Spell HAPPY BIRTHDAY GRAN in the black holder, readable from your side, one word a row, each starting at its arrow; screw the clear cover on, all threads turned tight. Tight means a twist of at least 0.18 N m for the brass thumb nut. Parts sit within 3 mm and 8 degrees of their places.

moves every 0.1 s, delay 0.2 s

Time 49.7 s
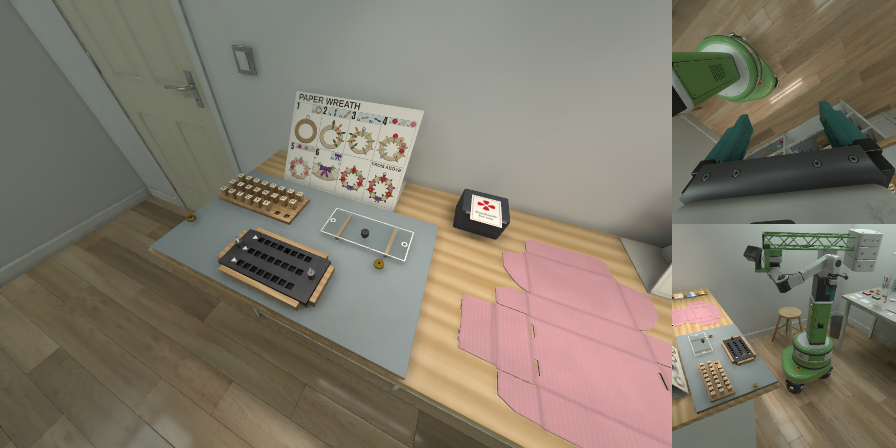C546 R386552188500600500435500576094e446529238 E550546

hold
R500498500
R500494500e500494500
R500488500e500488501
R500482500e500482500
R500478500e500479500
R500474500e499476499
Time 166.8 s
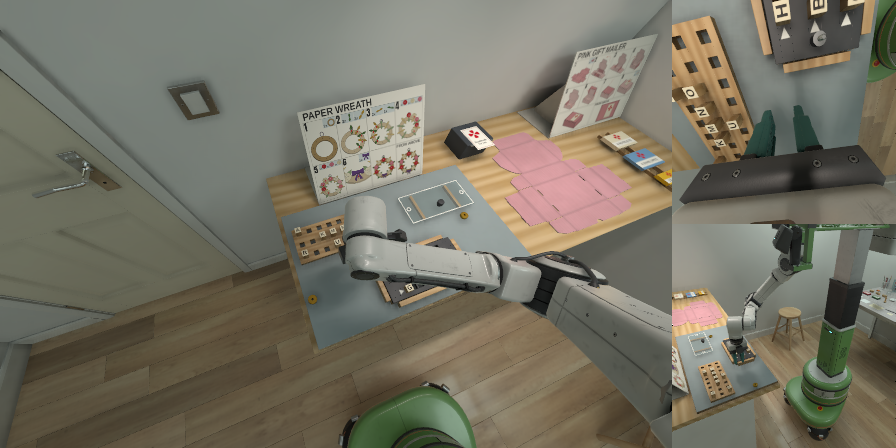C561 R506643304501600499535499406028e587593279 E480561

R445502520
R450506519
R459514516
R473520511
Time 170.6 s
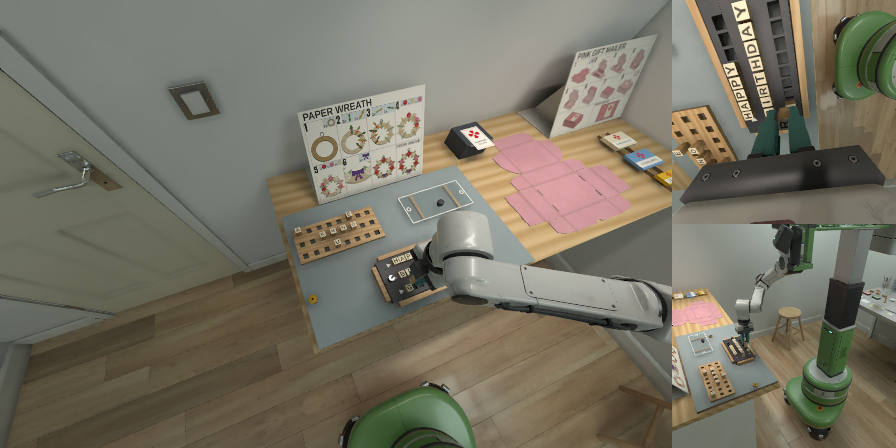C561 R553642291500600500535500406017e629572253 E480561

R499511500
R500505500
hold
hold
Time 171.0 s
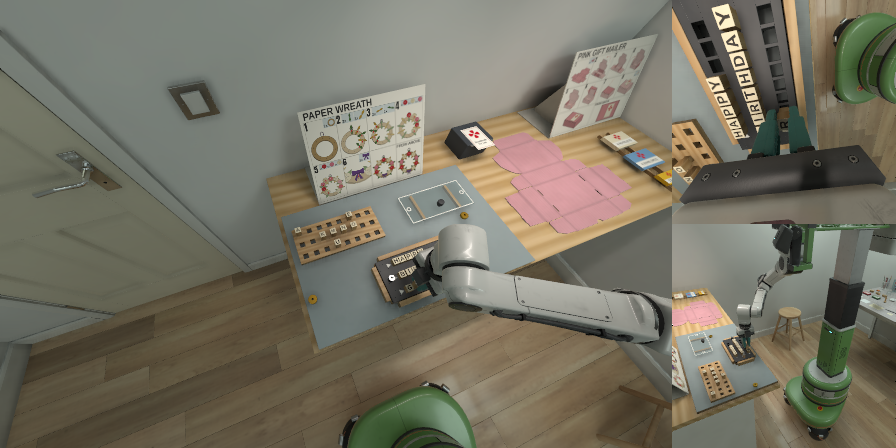C561 R554648291500600500535500406017e629574252 E480561

hold
R500501500
R500504500
R500508500
R500510500
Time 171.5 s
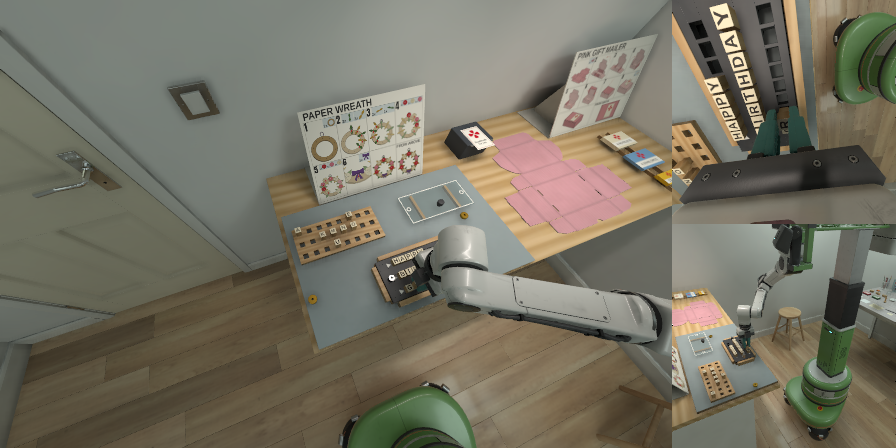C561 R554649291500600500535500406017e629574252 E480561

R500509500
R500507500
R500504500
hold
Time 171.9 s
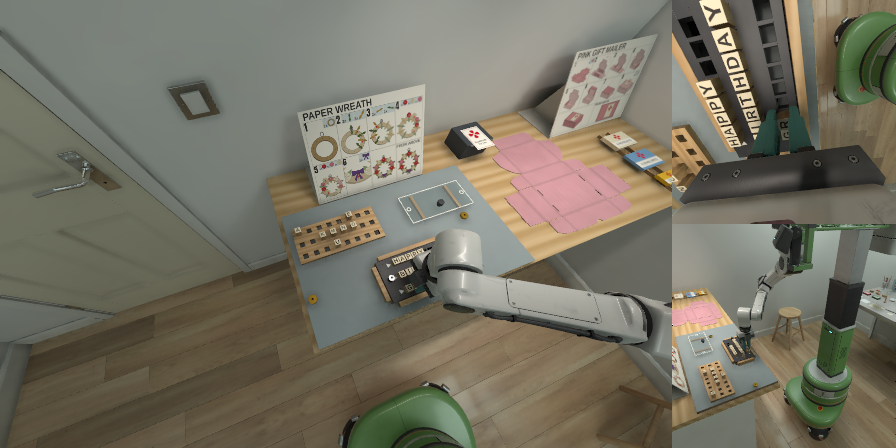C561 R554653291500600500535500406017e628575252 E480561

hold
R500500500500500500511
hold
hold
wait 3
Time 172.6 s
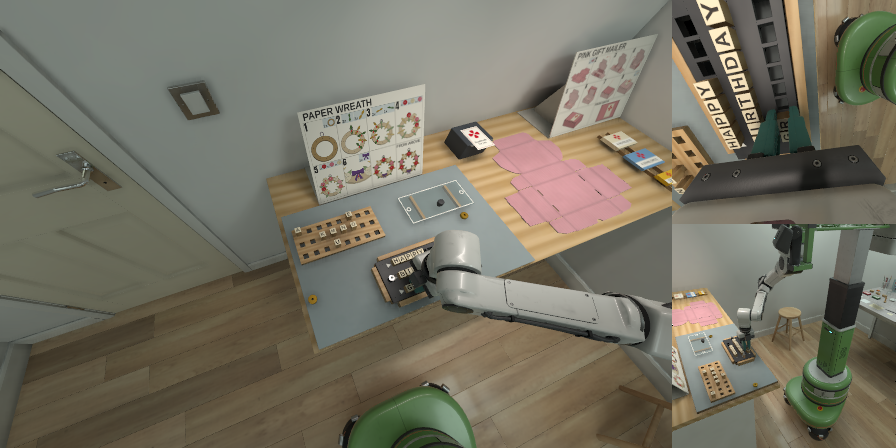C561 R554653291500600500535500406022e628575252 E480561

R500496500
R500488500
R492480504
R478475511
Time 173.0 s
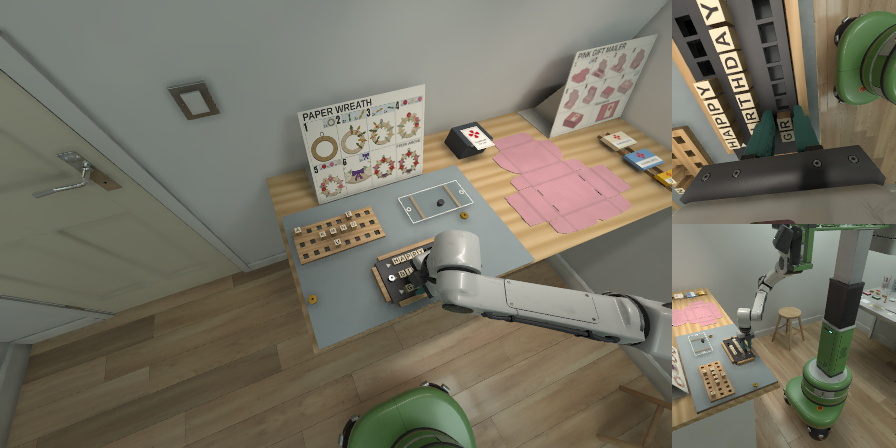C561 R554652291500600500535500406028e628575252 E480561

R464479518e477514531
R455488522e466521536
R451496524e459522537
R450499525
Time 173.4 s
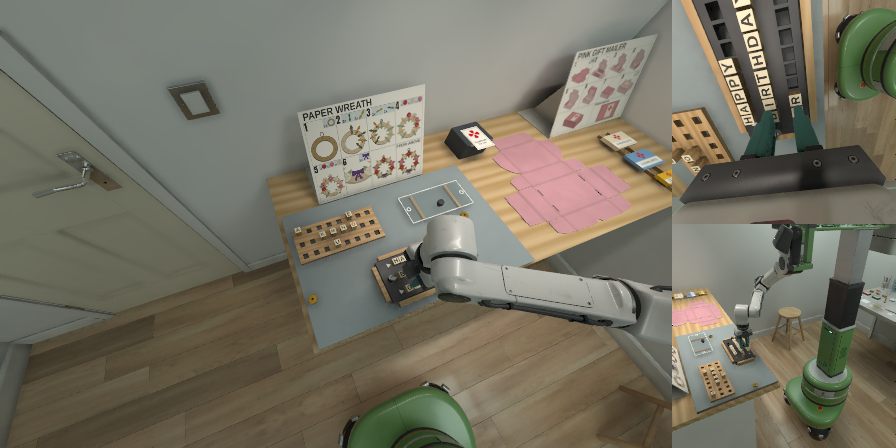C561 R544644296500600500535500406028e620579264 E480561

R449500525
R449500525
R450500525
R450500525
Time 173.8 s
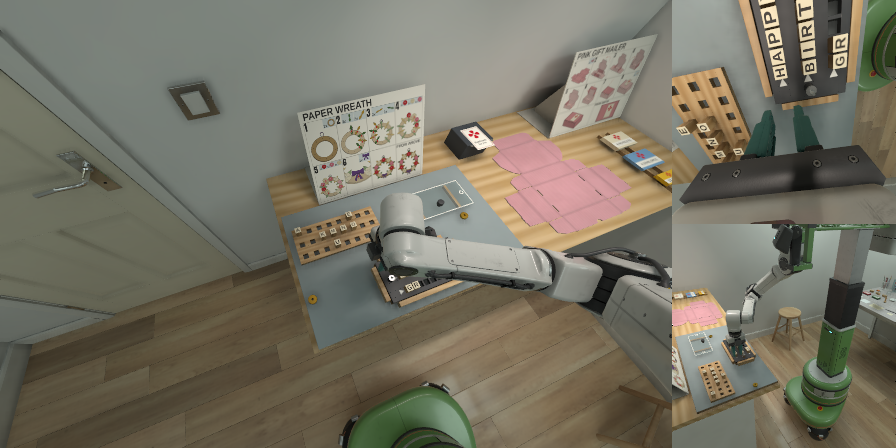C561 R523643306501600500535500406028e600586278 E480561

R450500526
R450499526
R450499526
R450499526
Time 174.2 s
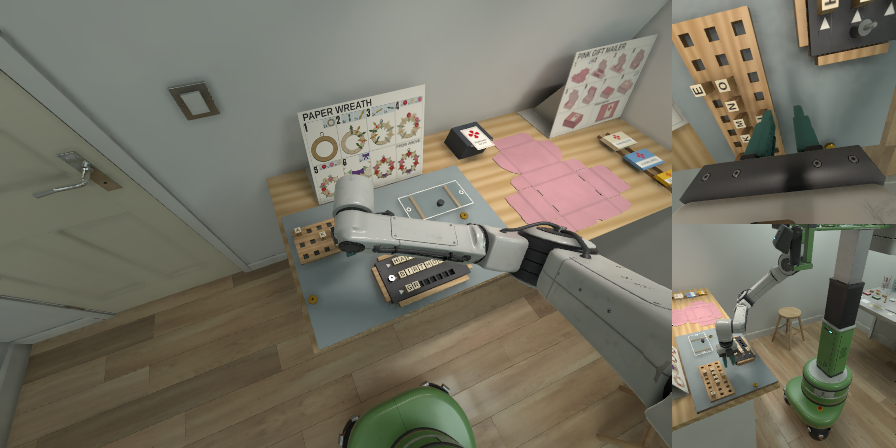C561 R502643317501600499535499406028e580587290 E480561

R451501526
R451503526
R458508523
R469516517
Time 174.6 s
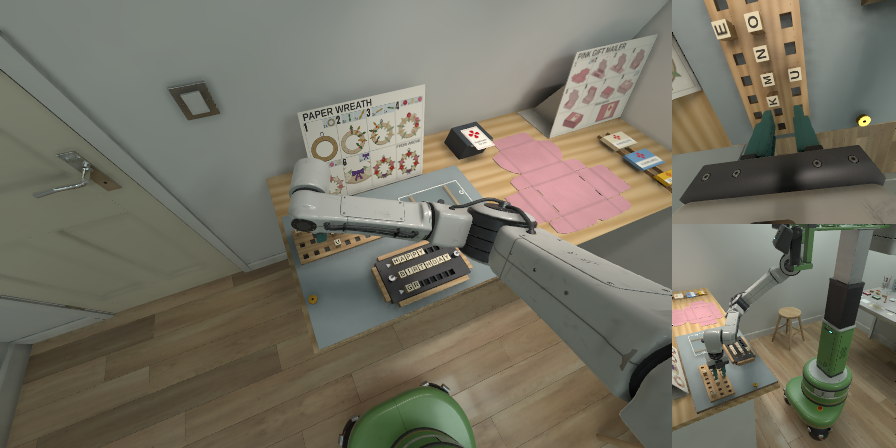C561 R482644327501600499535499406028e559582299 E480561

R482520511
R492520506e490500500
R499515503
R501509502
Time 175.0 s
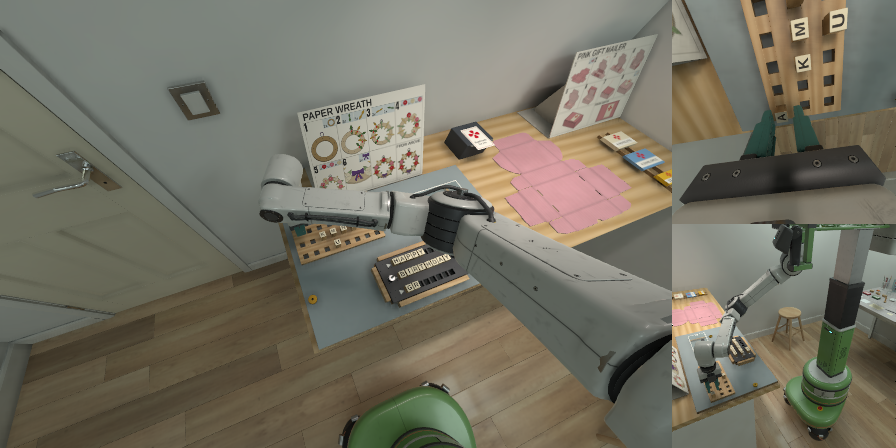C561 R470651332501600499535499406028e548581300 E480561

R500504500
hold
hold
hold
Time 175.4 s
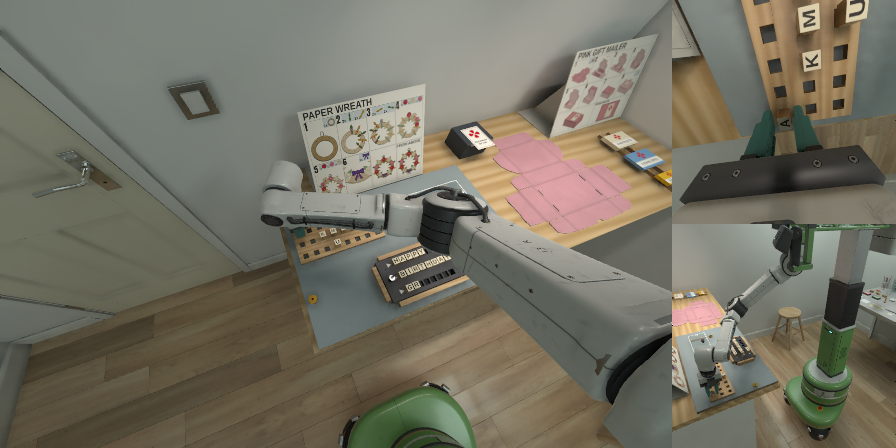C561 R470654333500600500535500406028e547581300 E480561

R501500500500500500482
hold
hold
hold
hold
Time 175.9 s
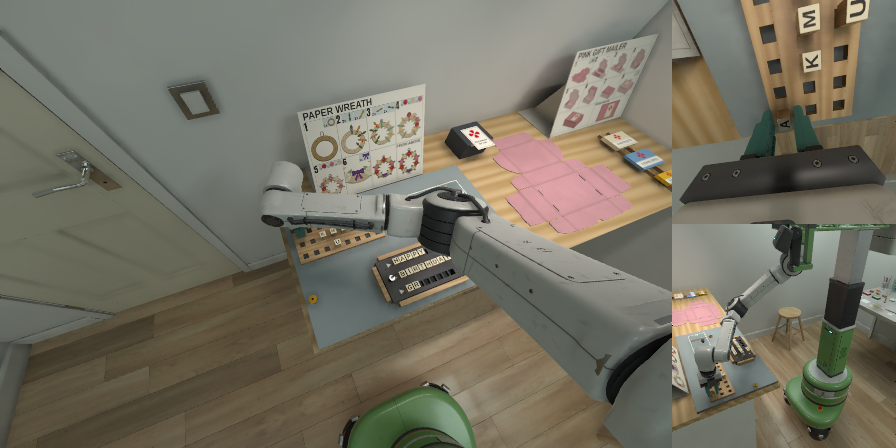C561 R470654333500600500535500406028e548581300 E480561

hold
hold
hold
R500495500
R500488500
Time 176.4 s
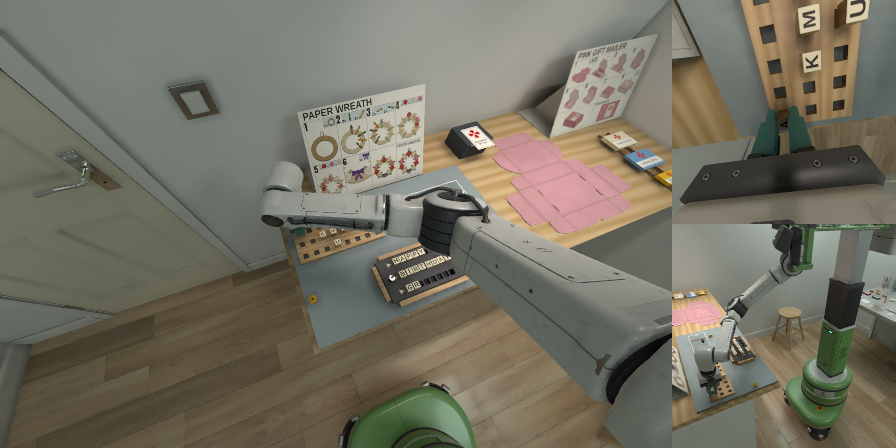C561 R470654333500600500535500406017e548581300 E480561

R502475500
R506462497
R517460492
R532470485e538500499
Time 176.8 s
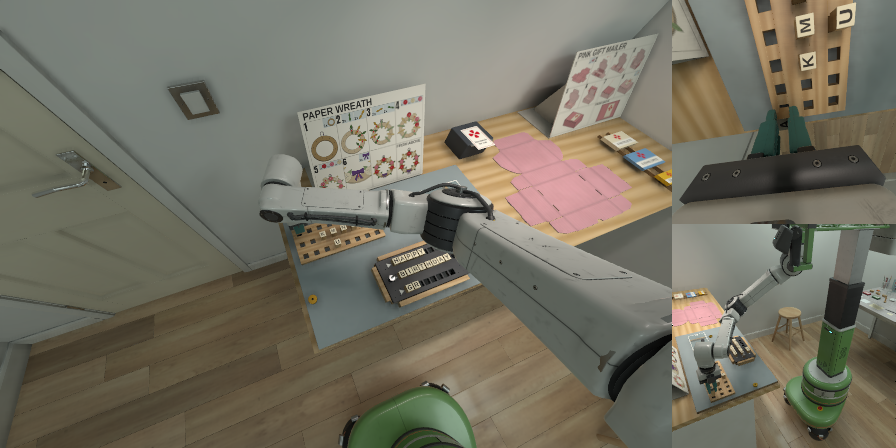C561 R471644333500600500535500406017e551579301 E480561

R544483480
R550493477
R552498476
R552500476
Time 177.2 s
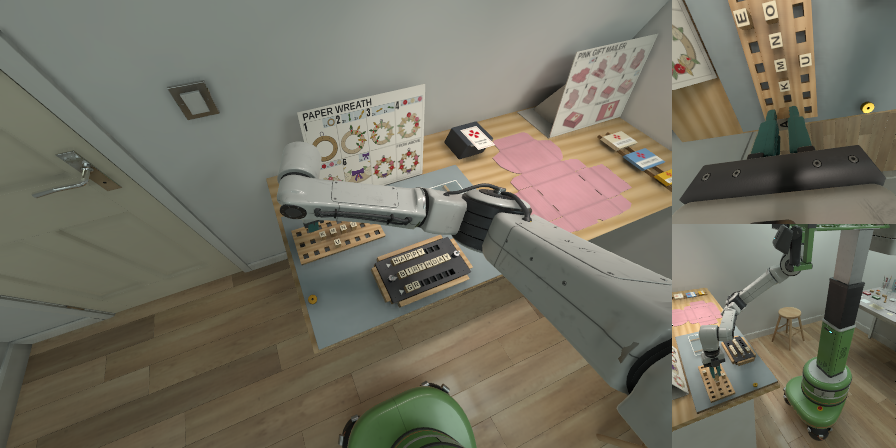C561 R487636325500600501535501406017e568582298 E480561

R552501475e549508473
R552501475e549504472
R552501476e549501470
R552501476
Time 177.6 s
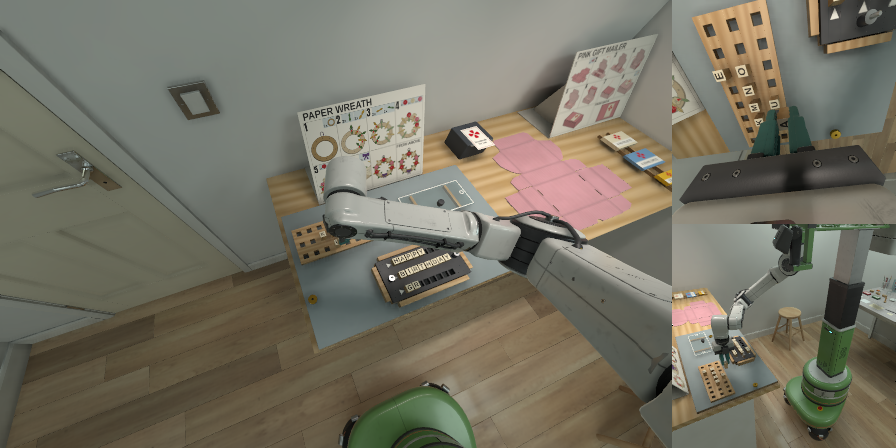C561 R508636316500600501535501406017e589585287 E480561

R552501476
R552501476
R552501476
R552500475
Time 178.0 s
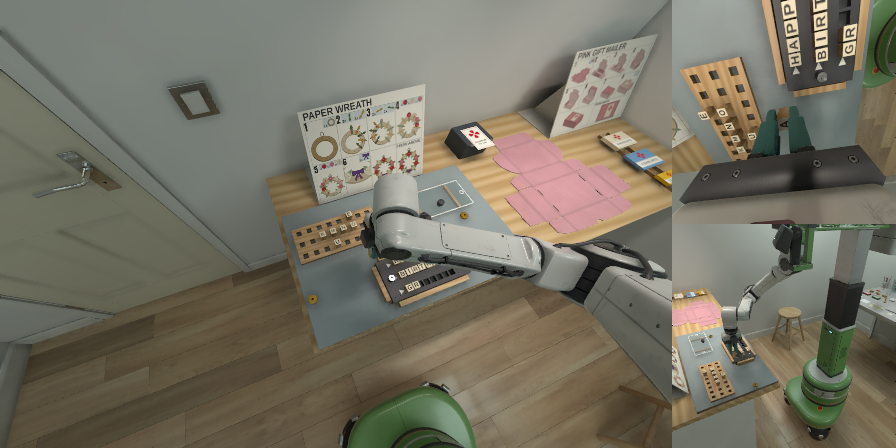C561 R529636306500600501535501406017e608584273 E480561

R552501476
R550504477
R542511480
R530520486
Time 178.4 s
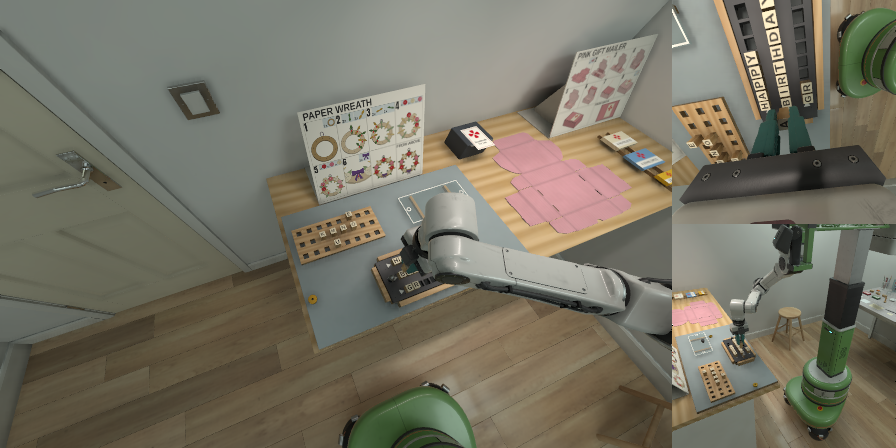C561 R551637297500600500535500406017e626576256 E480561

R517525492
R506523497
R501516500
R500510500
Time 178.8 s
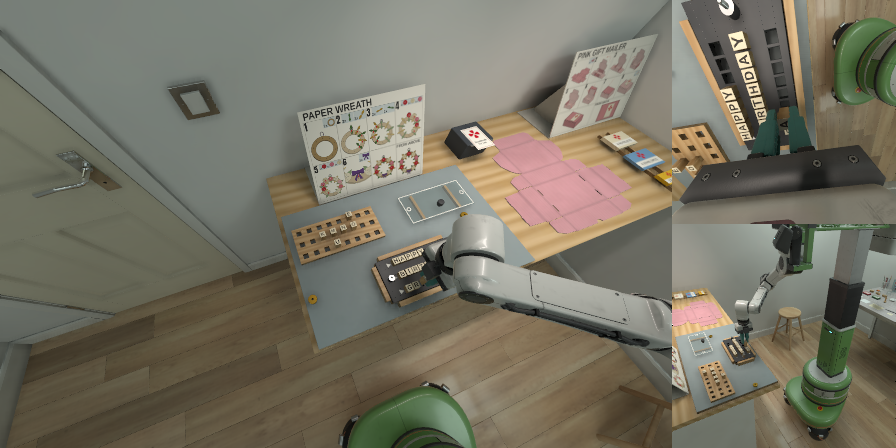C561 R559645293500600500535500406017e630574247 E480561

R500505500
hold
hold
hold
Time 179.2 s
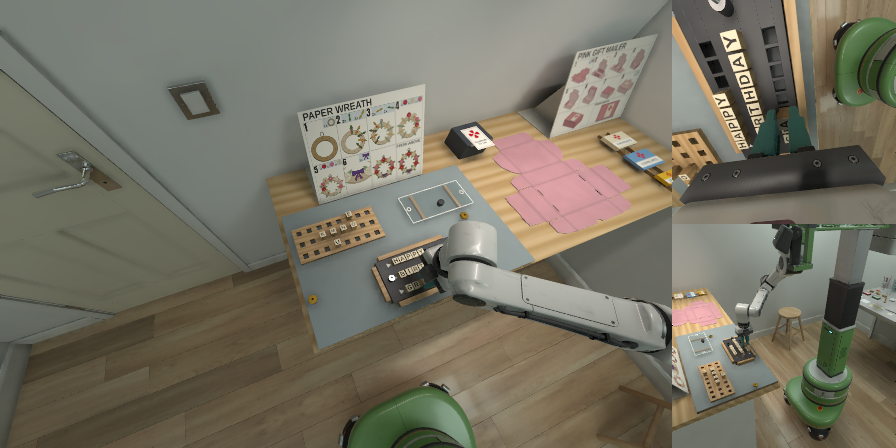C561 R559648293500600500535500406017e630575247 E480561

R500501500
R500504500
R500508500e498505496
R500510500
R500509500
R500507500
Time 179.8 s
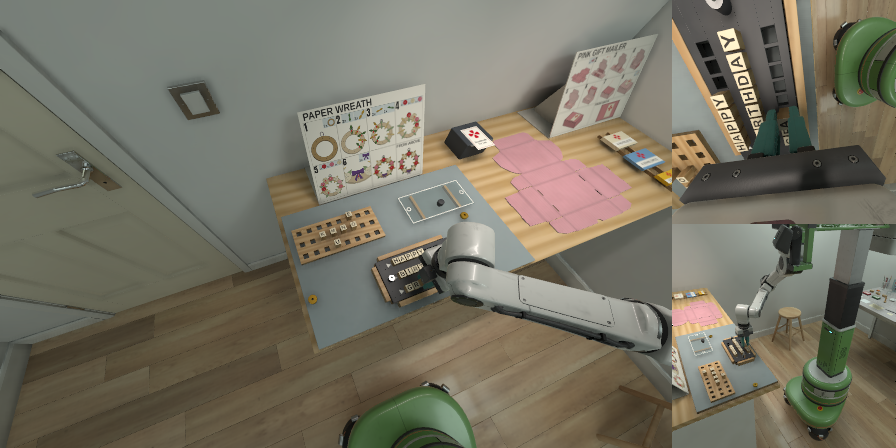C561 R559651293500600500535500406017e629576246 E480561

hold
hold
hold
R500500500500500500511
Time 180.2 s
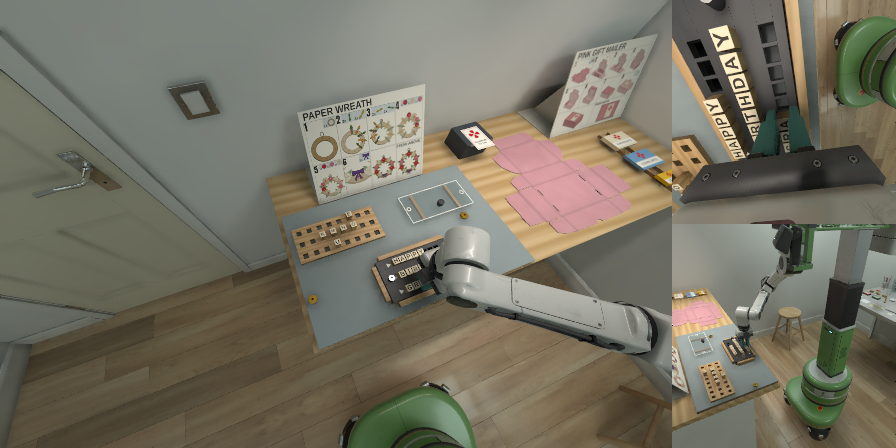C561 R559653293500600500535500406017e628577246 E480561

hold
hold
hold
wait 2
R500499500
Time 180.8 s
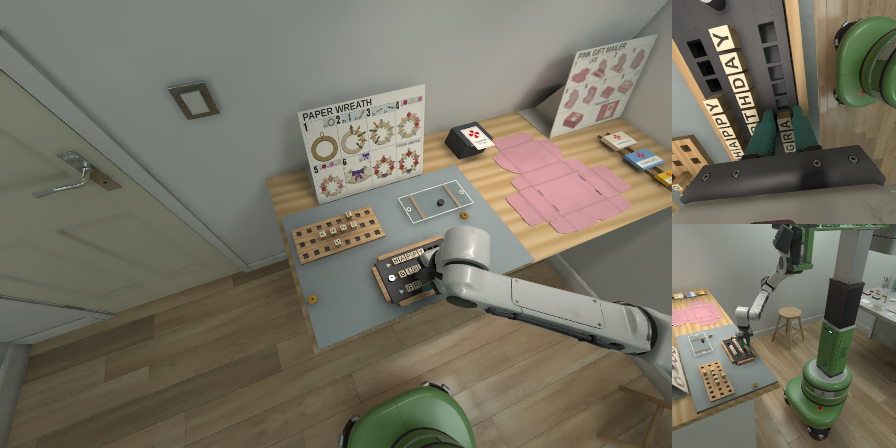C561 R559653293500600500535500406028e628577246 E480561

R500492500
R498485501
R489478509
R477476519
R466482527
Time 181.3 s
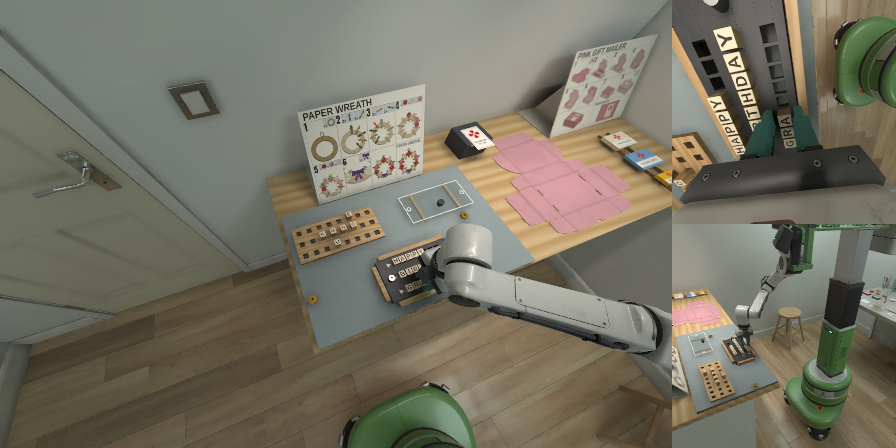C561 R558649293500600500535500406028e628576249 E480561

R460492532
R457498534e463518540
R457499534
R457499534
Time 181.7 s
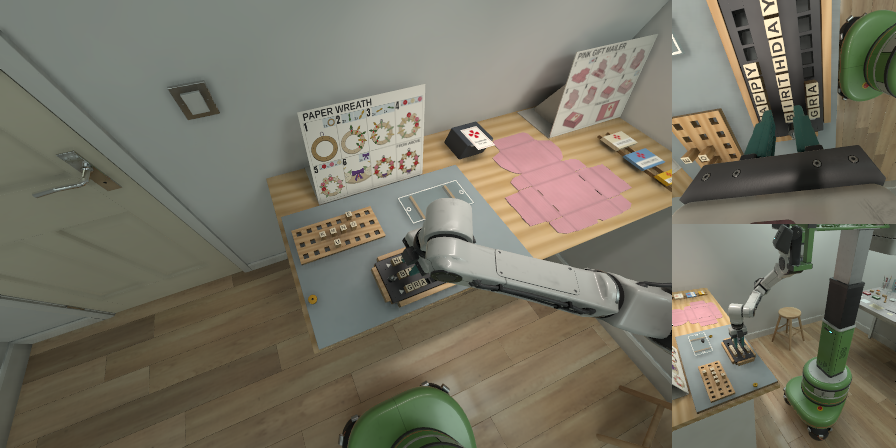C561 R544643305500600500535500406028e616582265 E480561

R457500534
R457500534
R458500534
R459502534501500501500
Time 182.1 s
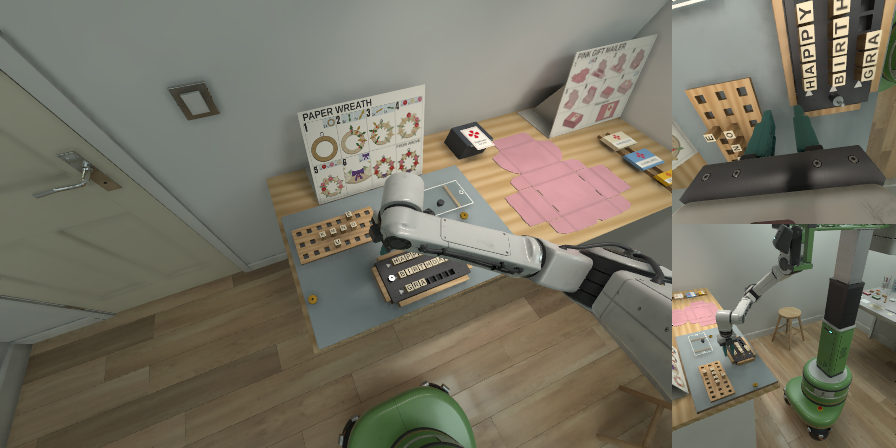C561 R526643319501600499535499406028e599585281 E480561

R461505532
R469513526
R478520518
R489521510
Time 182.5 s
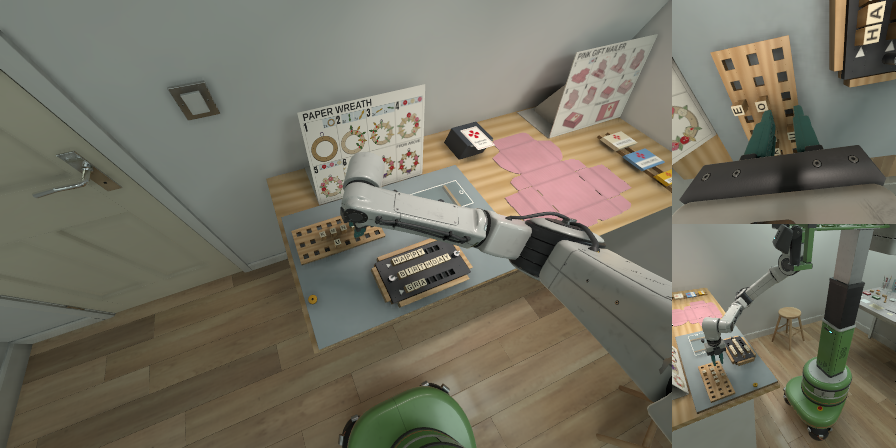C561 R509645332500600500535500406028e583584292 E480561

R497518504
R501512501
R501507500
hold
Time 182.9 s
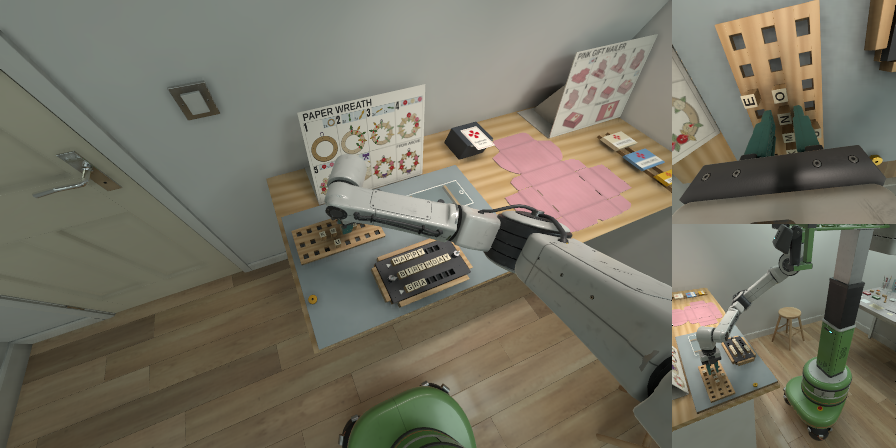C561 R505653335500600500535500406028e579585292 E480561

hold
hold
R500500500500500500482
hold
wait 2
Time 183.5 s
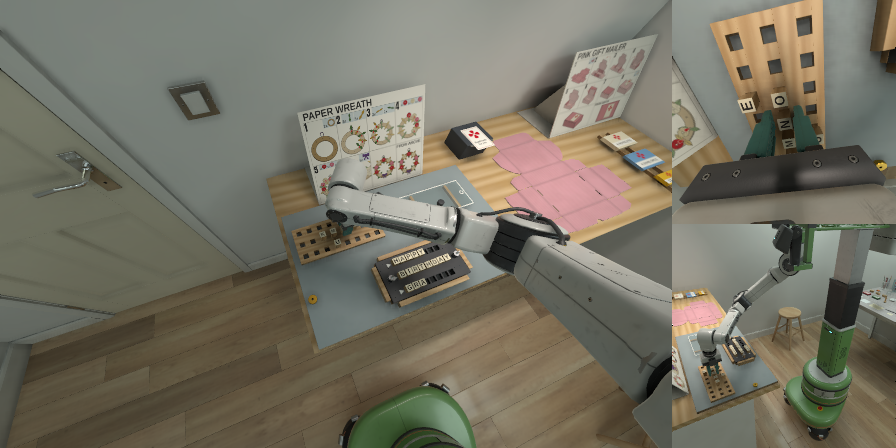C561 R505654335500600500535500406028e578586292 E480561

hold
hold
R500495500
R500488500
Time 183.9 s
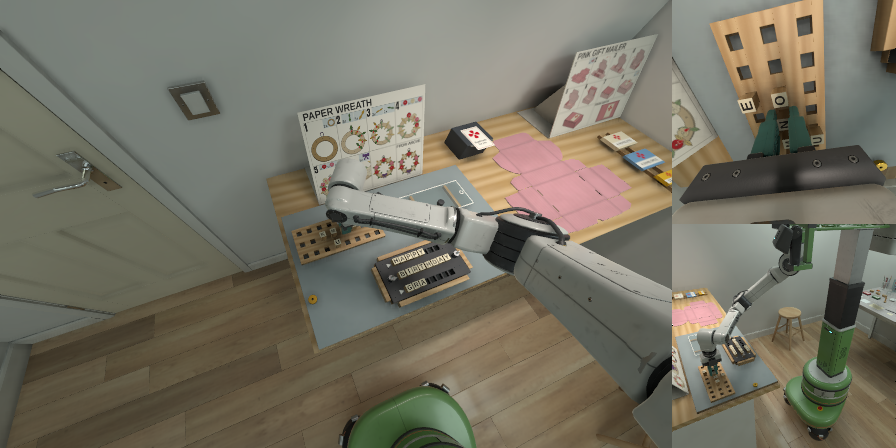C561 R505654335500600500535500406017e578586292 E480561

R502476499
R505463497e512488507
R515460490
R528469480
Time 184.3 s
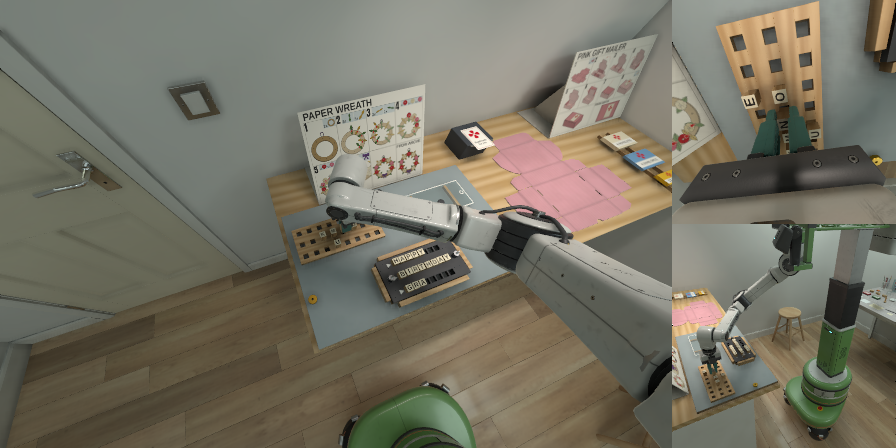C561 R506647335500600501535501406017e581583293 E480561

R539482472
R544492468
R545498467
R546501467e541499464
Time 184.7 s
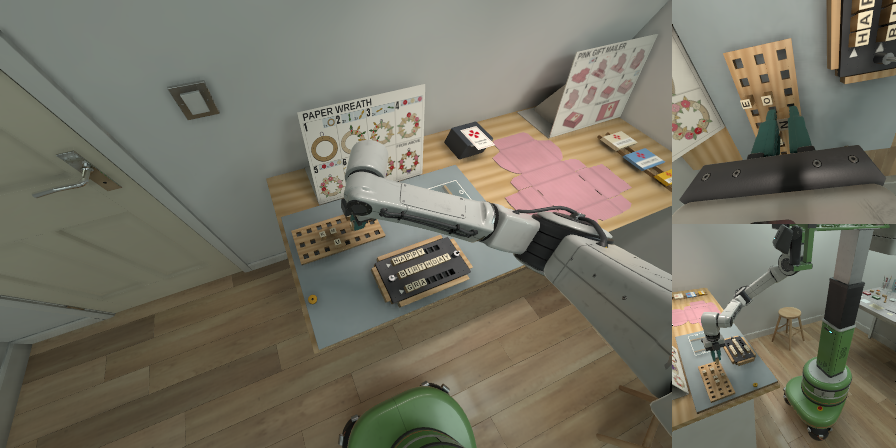C561 R518636327499600501535501406017e596583285 E480561

R546501468
R546501468
R546501467
R546500467
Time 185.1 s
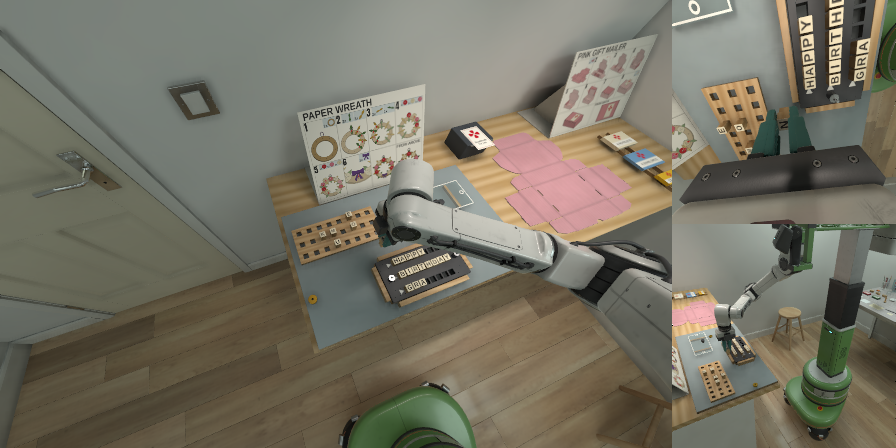C561 R537636314499600501535501406017e613582269 E480561

R545502468
R543506469
R536513475
R523521483
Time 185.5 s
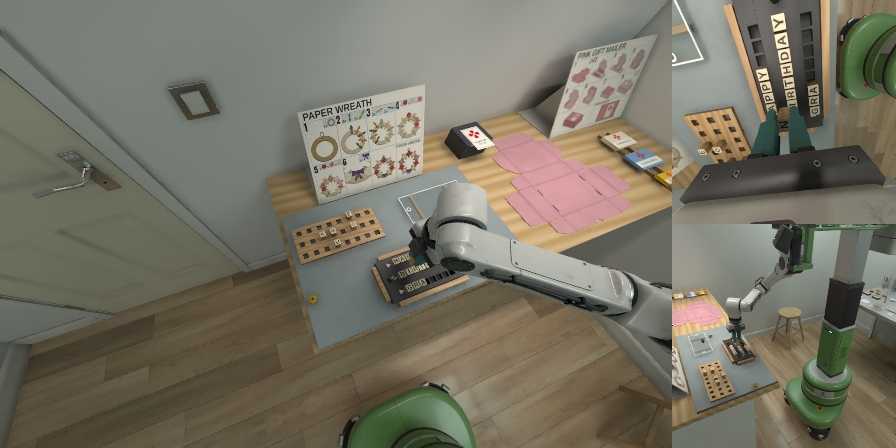C561 R555637301500600501535501406017e628576250 E480561

R511524492
R504521497
R501515499
R500509500
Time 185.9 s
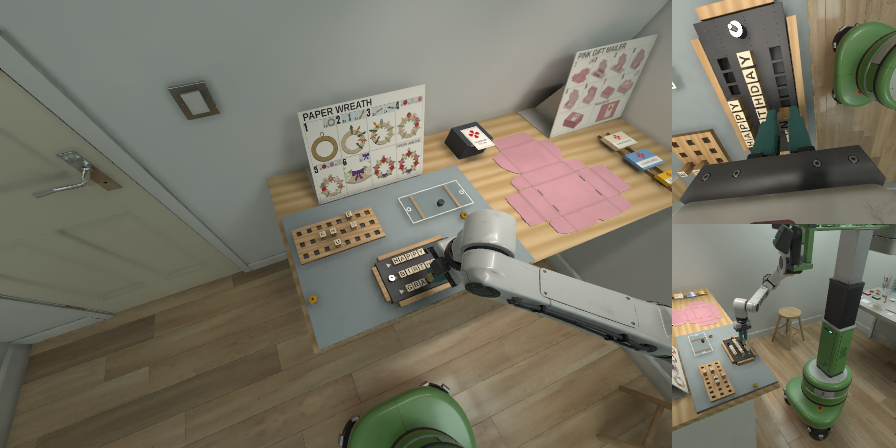C561 R564645295500600500535500406017e631575242 E480561

R500505500
hold
hold
hold
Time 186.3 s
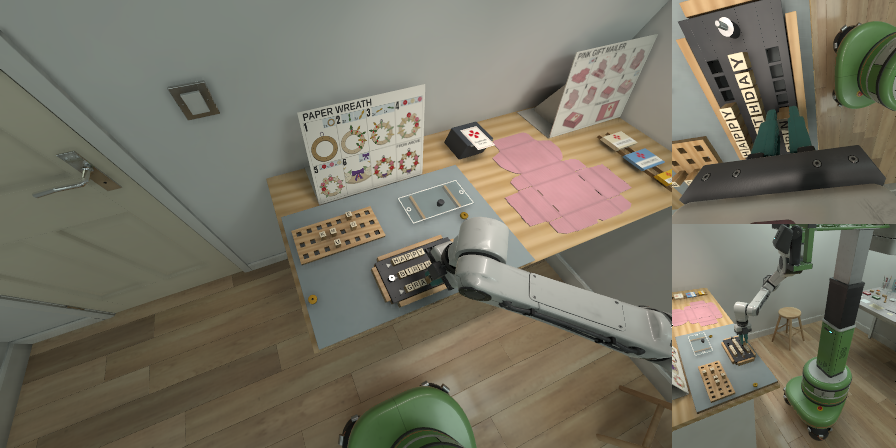C561 R564649294500600500535500406017e630576242 E480561

R500501500
R500504500e498504498
R500507500e497505498
R500510500e497505499
R500509500e497503500
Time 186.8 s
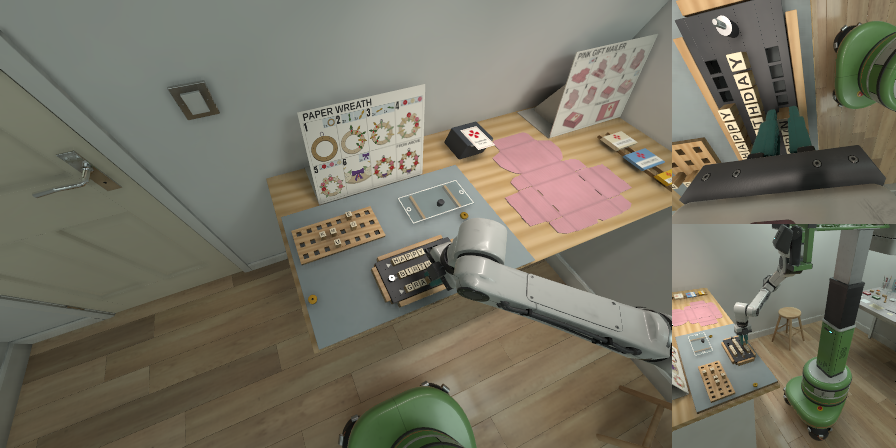C561 R564650294500600500535500406017e630577242 E480561

R500507500e498502500
Re499501500
hold
R500500500
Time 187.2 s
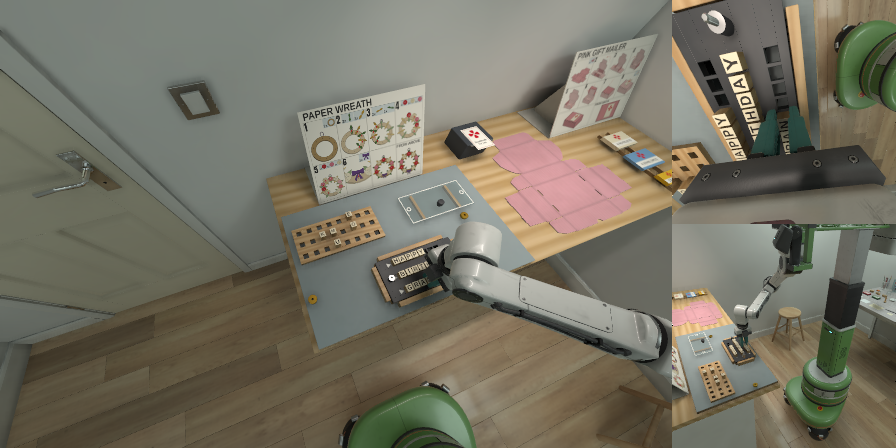C561 R564653295500600500535500406017e629578242 E480561

hold
hold
R500500500500500500517
hold
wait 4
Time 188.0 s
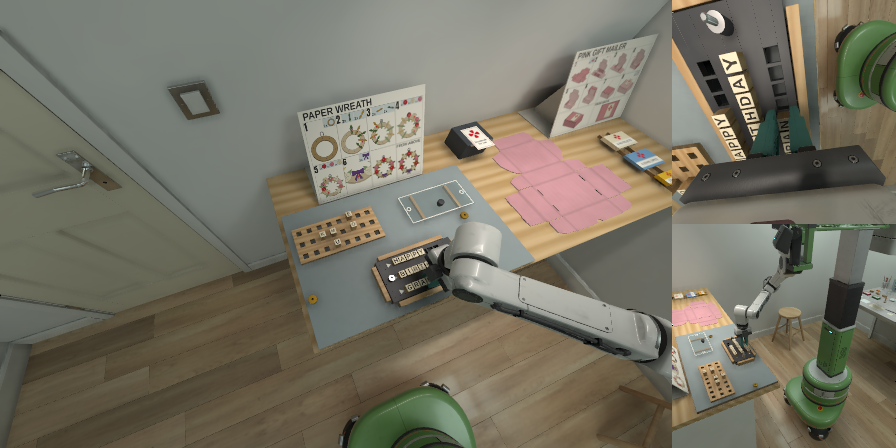C561 R564653295500600500535500406027e629578242 E480561

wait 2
R500495500
R500488500
R502481506500503500500
R506477517500510500500
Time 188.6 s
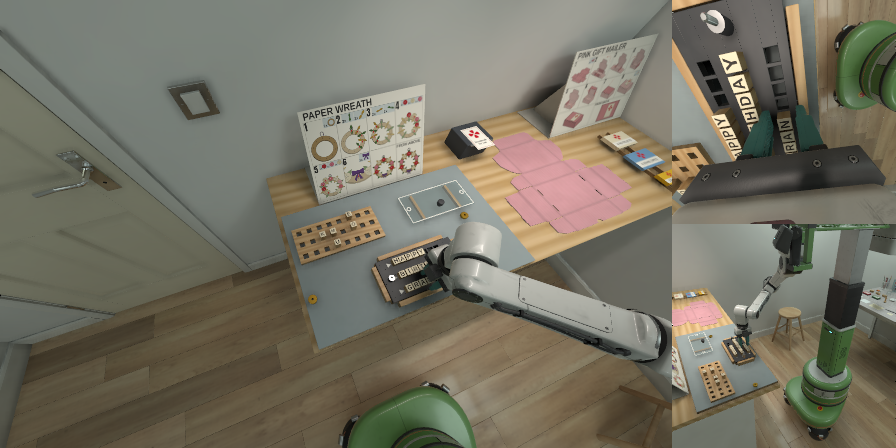C561 R564652295500600500535500406034e629577242 E480561

R510480528500518500500
R512488535500525500500e489512508
R513495538500528500500
R513498539500529500500
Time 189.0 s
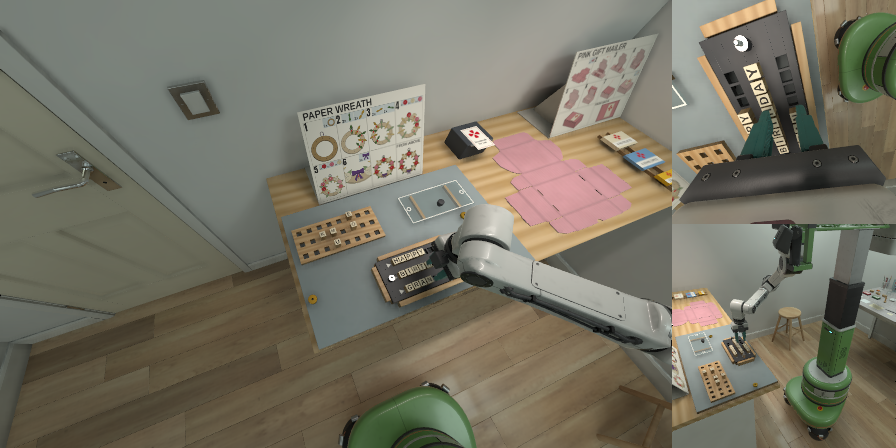C561 R567644303500600500518500402034e628578244 E480561

R514499539500529500500
R514500539500529500500
R514500538500529499500
R513500538500529499500
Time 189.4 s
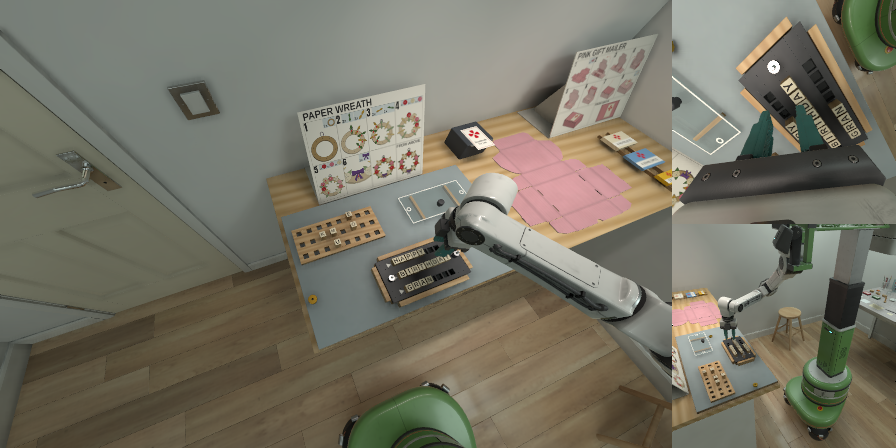C561 R572643319500600500476500403034e622583251 E480561

R513499539501529500500
R514499539501529500500
R514500539501529499500
R513500539501529499500
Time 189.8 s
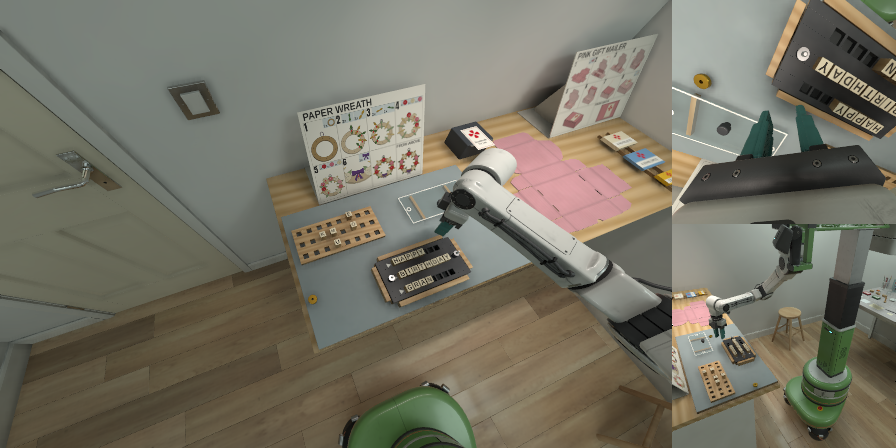C561 R578643335500600500439499421034e615586260 E480561

R513501539501528500500
R513503538501527500500
R512506533501521499500
R509509524
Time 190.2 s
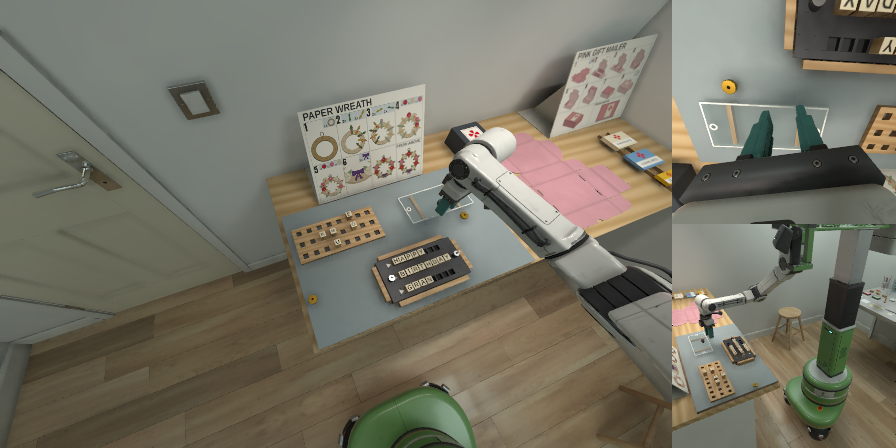C561 R583644351500600499412499452034e608585271 E480561

R506510515501503500500e496493512
R502508507
R501505502
hold
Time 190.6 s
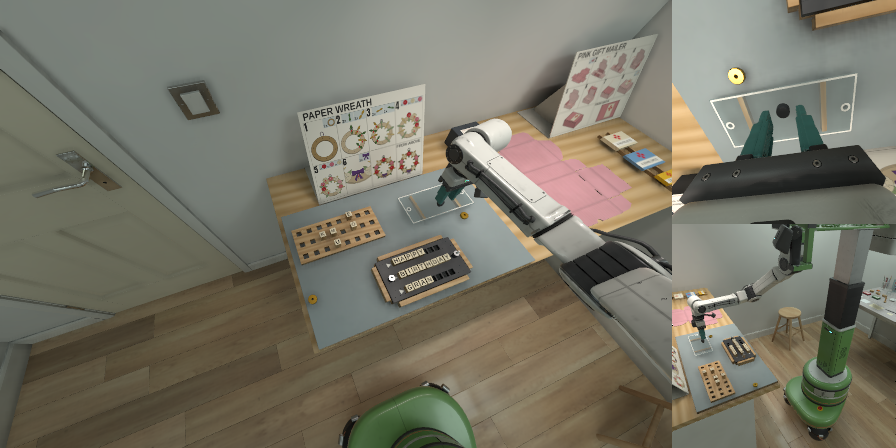C561 R586647360500600500406500466034e606583277 E480561

hold
hold
R500505500
R500510500
